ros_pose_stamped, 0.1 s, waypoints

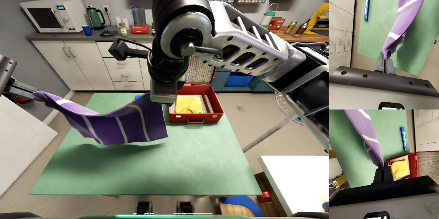R 358 24 313, 39 20 -90, 92 0 40, 3. L 358 359 313, 39 -21 -90, -92 -1 -40, 3. Base. Head 0 49. Camera 118 0 527, 66 0 -75, 0 -100 0
right_pose: {position: {x: 0.3578, y: 0.0236, z: 0.3125}, orientation: {x: 0.673, y: 0.704, z: 0.214, w: 0.072}}
right_gripper: {position: 0.0029}
left_pose: {position: {x: 0.3576, y: 0.3589, z: 0.3125}, orientation: {x: -0.675, y: 0.702, z: -0.215, w: 0.071}}
left_gripper: {position: 0.0028}
base: {forward: 0.0000, left: 0.0000, turn_left: 0.000}
head: {pan: -0.001, tilt: 0.849}

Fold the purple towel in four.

right_pose: {position: {x: 0.3607, y: 0.0328, z: 0.2906}, orientation: {x: 0.682, y: 0.705, z: 0.188, w: 0.046}}
right_gripper: {position: 0.0005}
left_pose: {position: {x: 0.3603, y: 0.3843, z: 0.2899}, orientation: {x: -0.676, y: 0.700, z: -0.218, w: 0.075}}
left_gripper: {position: 0.0004}
base: {forward: 0.0003, left: 0.0000, turn_left: 0.000}
head: {pan: 0.006, tilt: 0.847}
